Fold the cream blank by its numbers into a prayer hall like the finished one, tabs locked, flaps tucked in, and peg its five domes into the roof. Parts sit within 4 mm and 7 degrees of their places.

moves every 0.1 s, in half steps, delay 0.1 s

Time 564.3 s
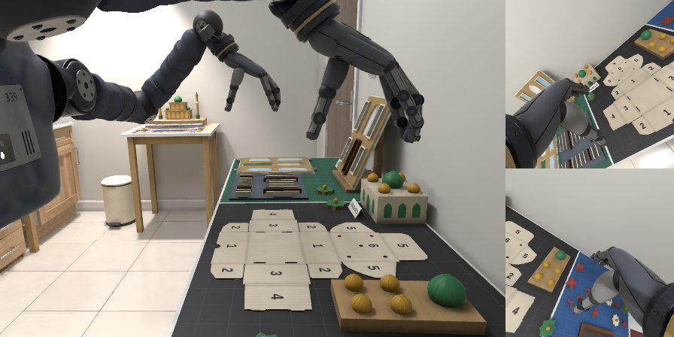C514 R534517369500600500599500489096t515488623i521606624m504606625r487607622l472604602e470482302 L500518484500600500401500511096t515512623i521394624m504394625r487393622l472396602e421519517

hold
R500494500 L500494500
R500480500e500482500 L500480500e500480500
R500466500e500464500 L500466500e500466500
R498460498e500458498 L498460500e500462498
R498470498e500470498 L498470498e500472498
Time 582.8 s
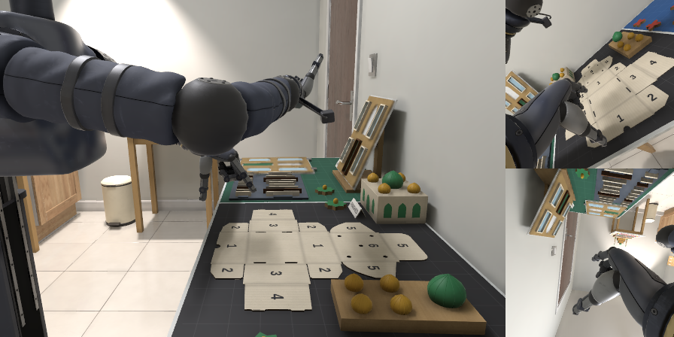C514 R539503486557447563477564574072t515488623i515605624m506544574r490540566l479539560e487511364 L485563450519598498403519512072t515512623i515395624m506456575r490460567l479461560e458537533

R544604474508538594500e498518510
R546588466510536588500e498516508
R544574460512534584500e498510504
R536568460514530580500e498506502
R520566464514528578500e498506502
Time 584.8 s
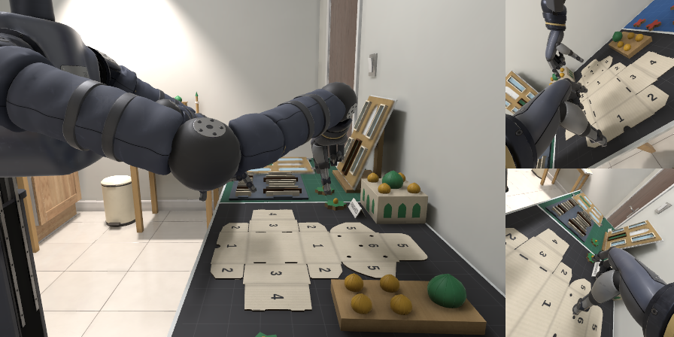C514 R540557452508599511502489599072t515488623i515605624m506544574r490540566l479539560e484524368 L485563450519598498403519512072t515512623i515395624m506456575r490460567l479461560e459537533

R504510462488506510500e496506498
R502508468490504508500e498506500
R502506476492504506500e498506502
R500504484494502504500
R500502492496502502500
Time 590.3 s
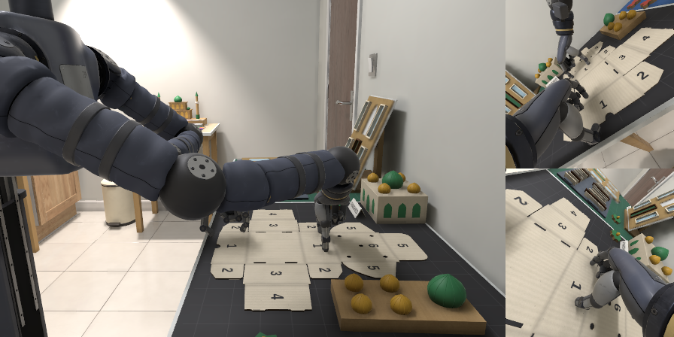C514 R540590448500600501507499600053t515500624i515592626m506544575r490540566l479539560e479537376 L484587450519598498403519512040t515490615i515416617m506456575r490460566l479461559e450545536

hold
Rt500502501i500503500
Rt500503501
Ri500504499
Rt500504501
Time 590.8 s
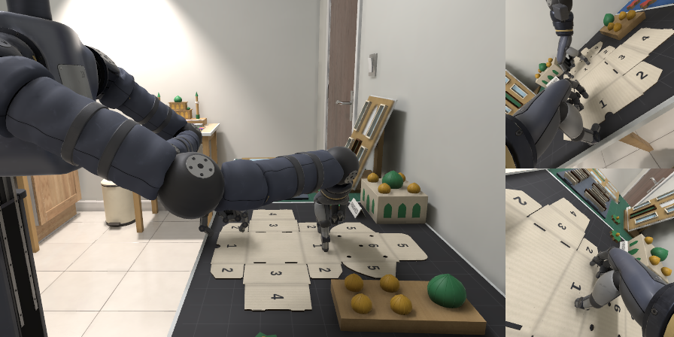C514 R540590448501600501507499600054t515498624i515591626m506544575r490540566l479539560e479537377 L484587450519598498403519512040t515490615i515416617m506456575r490460566l479461559e450545536

Ri500505500 L508502502
L510502502
Ri499506500 L510504502
Rt499504500i499506499
Rt500505501i500499500m500500499r500500499
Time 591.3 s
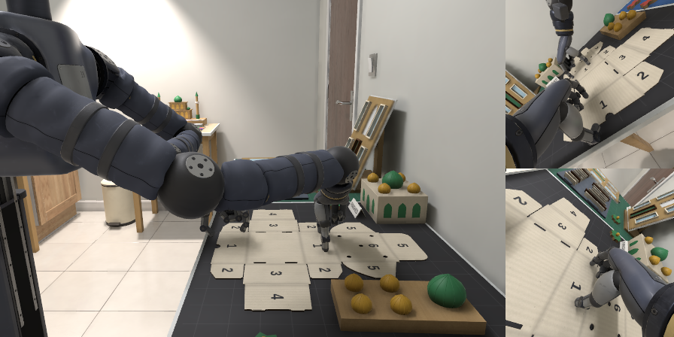C514 R539590448501600501507499600053t515499625i515591626m506544575r490540566l479539560e479537377 L484587450519598498403519512040t515490615i515416617m506456575r490460566l479461559e450545536

Rt500510501i500492500m500500497r500500497l500500498
R500538496t500515501i500487500l501500497
Rt500514501i500490501m500500497r500500497 L508508500500500498500
Rt500512501i500492501m500500497r500500497l501501497 L508514500498500494500
Rt500510501i500495501m500500497r500500497 L508518500498500492500
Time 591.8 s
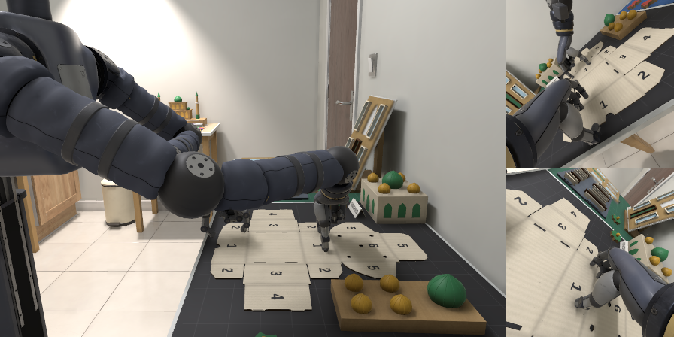C514 R539590448501600501507499600053t515499625i515590626m506544571r490540563l479539557e479537377 L485588450521598498403521512040t515490615i515416617m506456575r490460566l479461559e450545536

Rt500508500m500500497r500500497l500500498 L510516500500500492500
Rm500500497r500501497l500500498 L516510500
Rm500500497 L522504500
Rt500506501i500497500l500501499 L526502500
Rt500505501i500498500r499501500 L526502500
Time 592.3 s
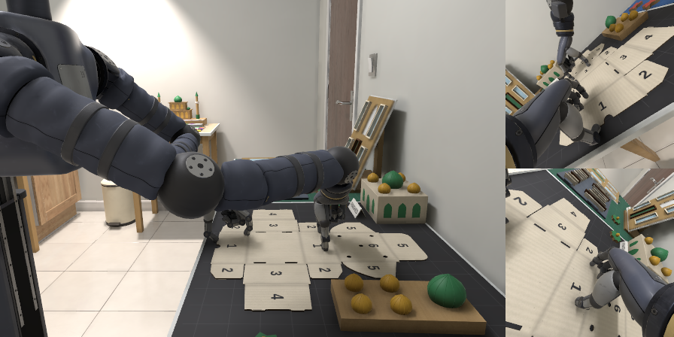C514 R539590448501600501507499600051t515500624i515590626m506544566r491541559l479540554e479537377 L487590450525597497404525512042t515493615i515416617m506456575r490460566l479461559e448546536

Rt500504501i500499500m500500502r499501502l500500501 L524500502t500497500
Rt501503501i501500500m500500503r500500503l500499502 L520496502t500494500
Ri501501500m500500504l501499502 L518490502t500492499
Rt500502500r500499502l501499502 L518486500t499491498
Rm500500502r500500502 L520482500t499490497
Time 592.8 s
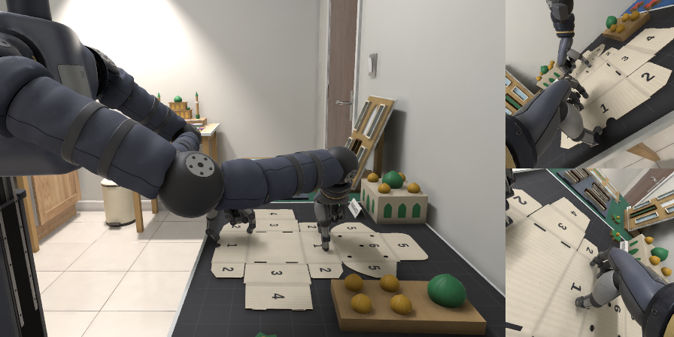C514 R540590448501600501507499600052t514500625i514590625m506544569r490541561l479540555e479537377 L488588450524597497404524512045t516496617i515416617m506456575r490460566l479461559e449546536

Ri501501500m500500502r500500502l500500502 L522480500t498489497e512488500
Rr500500502 L524478502t498489497e514486500
Rm500500502 L526476502t498489496e512486500
L528478500t497489496e512488500
Rt505500501i502500501l500500501 L532478500e514486500
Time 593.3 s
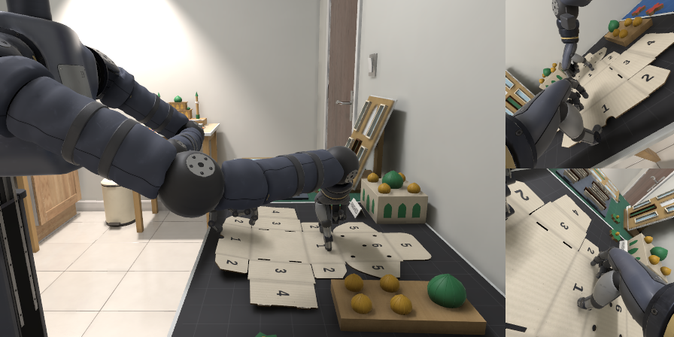C514 R540590448502600500508499600052t510501624i513592625m506544572r490541564l479539558e479537377 L490583450524597497404524512042t516493616i515416617m506456575r490460566l479461559e452543536

L536478502t497489496
Rr500500501 L540478502
L542484502t497490496
Rt506501501 L538486502500498498500
Rt506503501i502497500m500500499r500500499l501500499 L518480504
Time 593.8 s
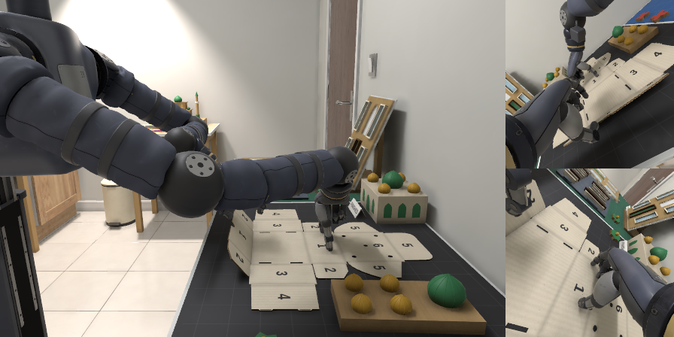C514 R540590448502600501508499600052t509501624i513592625m506544573r490541565l478539559e479537377 L495576449524597497404524512035t514485613i515416617m506456575r490460566l479461559e455540535

Rt506504501m500500498r500500498l501500498 L492476504500500496500t499498500
Rt506505501i502496501m500500497r500500497 L468490504498500488500t502506503
Rt506504501i502497501m500500497l500500498 L456516504498500482500t502508503e476522508
Ri502498501m500500499 L458534502498500480500e470528506
Rt506502501 L466542502498500482500e468530504
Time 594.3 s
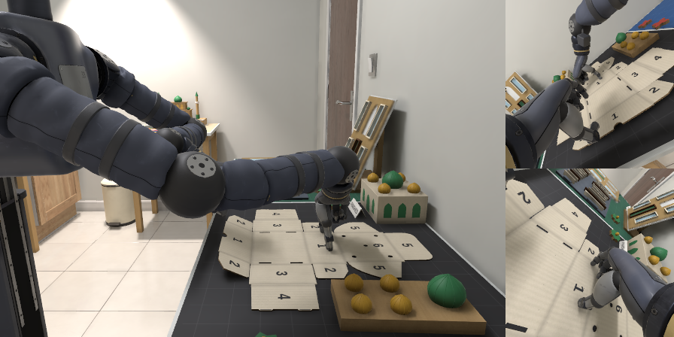C514 R540590448502600501507499600052t509501624i513592625m506544569r490541562l479539556e479537377 L490575450533594496407534511038t515488614i515416617m506456575r490460566l479461559e453541536

Ri502499500m500500501r500500501l500500501 L474548500496500484500e468528504
Rm500500502 L482548500498500488500
Rt506501500i502500500 L492532502
Rr500500501l500500501 L500512500
Rt506501501m500500501
